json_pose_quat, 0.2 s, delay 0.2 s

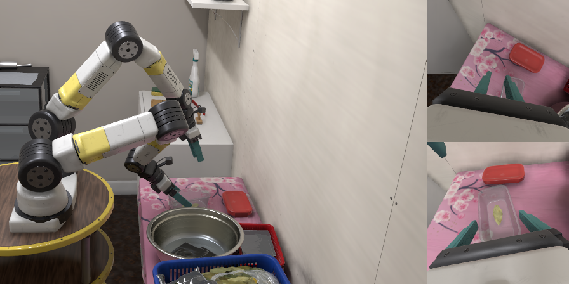R 550 182 49, 68 19 -71, 26 -96 0, 110. L 617 286 177, 34 9 -94, 26 -96 0, 36. Camera 306 -1614 1063, 18 90 -39, 98 -16 7
{"right": {"position": [0.550, 0.182, 0.049], "rotation": [0.051, -0.916, -0.123, -0.378], "gripper": 0.110}, "left": {"position": [0.617, 0.286, 0.177], "rotation": [0.022, -0.975, -0.132, -0.177], "gripper": 0.036}}

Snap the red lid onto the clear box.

{"right": {"position": [0.536, 0.176, 0.098], "rotation": [0.059, -0.913, -0.143, -0.376]}, "left": {"position": [0.680, 0.324, 0.233], "rotation": [0.043, -0.943, -0.134, -0.302]}}
